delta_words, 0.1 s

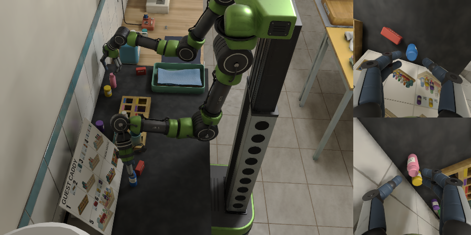R -334 1293 1516, -7 98 -16, 90 0 -44, 41, tips 0 -30 145, 12 29 147, -12 28 146. L -168 1292 866, 9 100 2, 20 0 -98, 43, tips 0 31 145, 12 -29 147, -12 -29 146. Base. Camera 1416, 2 74 67, 100 -2 0

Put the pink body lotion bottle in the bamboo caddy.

R down 2 close 1t500500500i500499500m500500500 L right 0 tipaway 0 open 1t500499500i500500500m500500500 B500500500
